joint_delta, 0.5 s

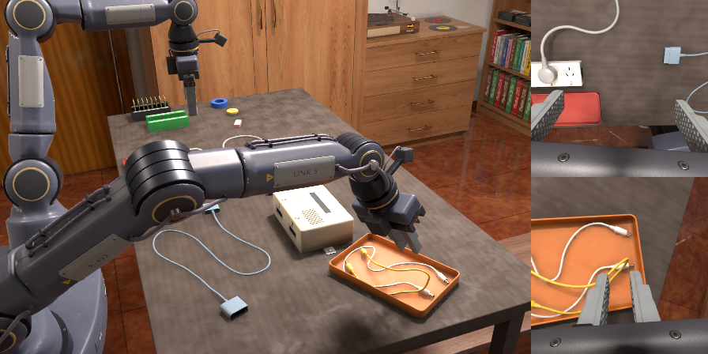R joints -6 56 7 46 -32 53 -17, 751 -157 117, 50 3 -87, 49 -84 25, 20. L joints 6 8 -2 81 -19 88 -8, 417 367 241, 0 0 -100, 0 -100 0, 110. Torso joints 493. Camera 353 -879 689, 17 86 -47, 98 -21 -4

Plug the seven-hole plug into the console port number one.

R498491500504502508500500
